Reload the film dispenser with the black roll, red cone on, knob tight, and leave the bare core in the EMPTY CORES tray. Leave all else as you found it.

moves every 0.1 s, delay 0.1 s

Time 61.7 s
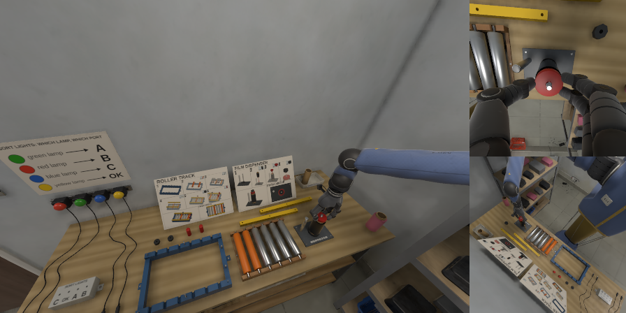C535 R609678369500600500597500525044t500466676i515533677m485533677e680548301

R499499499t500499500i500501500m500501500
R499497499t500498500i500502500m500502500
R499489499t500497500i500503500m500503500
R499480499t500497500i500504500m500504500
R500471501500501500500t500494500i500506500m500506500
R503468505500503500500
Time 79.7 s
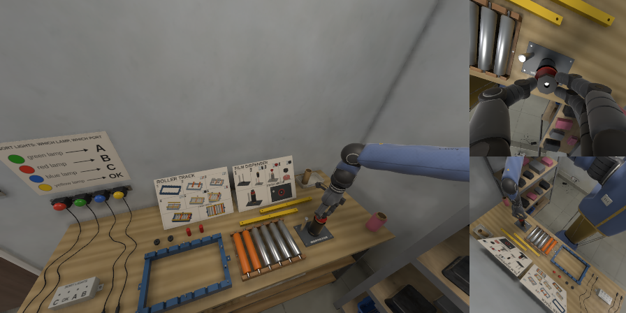C535 R610673370500600500585500552028t500471675i515521675m485523676e680546299

R498497498500530500500t500527490e500499500
R498497498500540500500i500483494m500479493
R499498498500545501500
R499498498500546501500
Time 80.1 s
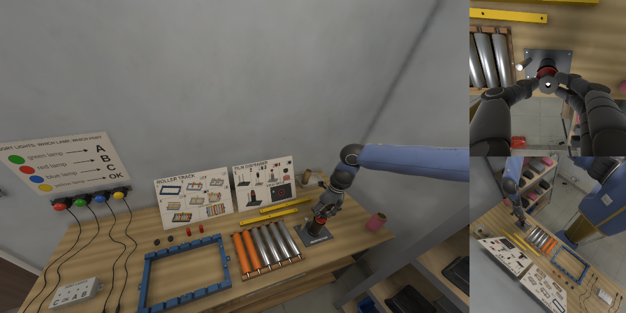C535 R609673370500600500599500517027t500473675i515522676m485524677e680547299

R499498498500547501500e501501497
R498498498500544500500
R498498498500528500500
R498498498500511501500
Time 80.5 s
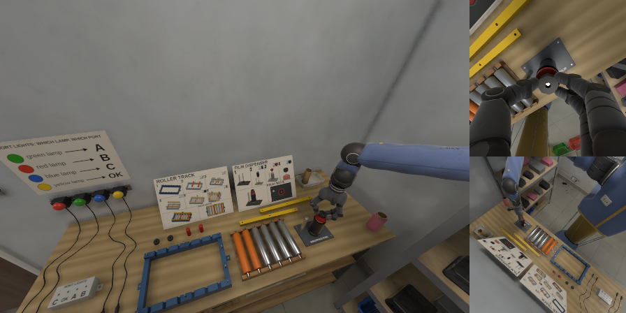C535 R610671370500600500589500454027t500473676i515521676m485524677e680546299

hold
hold
R498498497500512500500
R498498497500524500500
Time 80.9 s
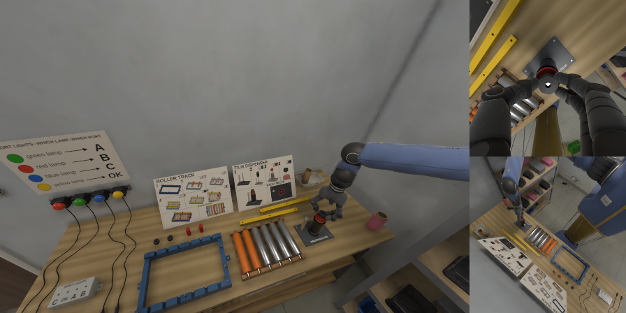C535 R610672370500600500584500446027t500473676i515521676m485524677e680546299

R497498498500530500500
R497498498500528501500
R497498497501519501500
R497498497i500485494m500476491
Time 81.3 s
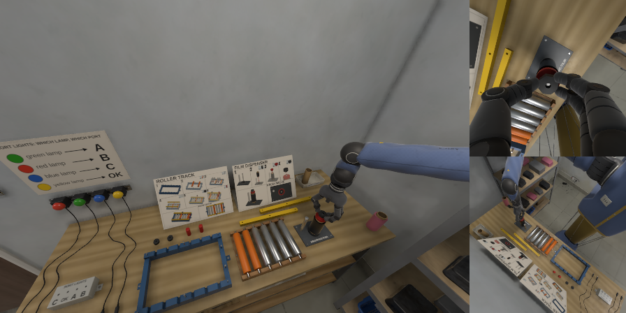C535 R610672370500600500560500420026t500474675i515520676m485525677e680547298

hold
hold
R496498497500513500500e500500500
R496498497500525500500e501499499
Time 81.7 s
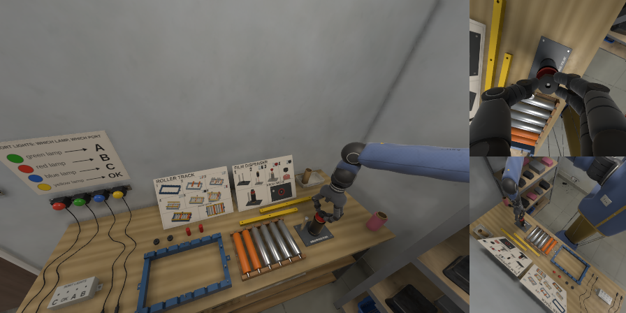C535 R610672370500600500554500416026t500474675i515520676m485525677e680547298

R496498497500530501500e501502498
R496498497500529501500e501503498
R496498497500520500500
Ri500487496
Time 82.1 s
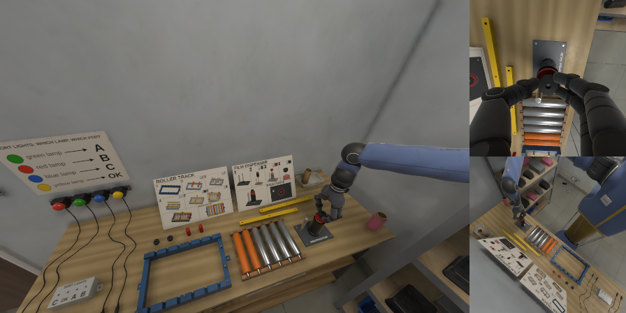C535 R610672370500600500523500403026t500474675i515519675m485525677e680548298

hold
hold
R495497497t500513496i500494498m500487496
Rt500501500i500500499m500499500
R495496497t500499500i500502500m500501500
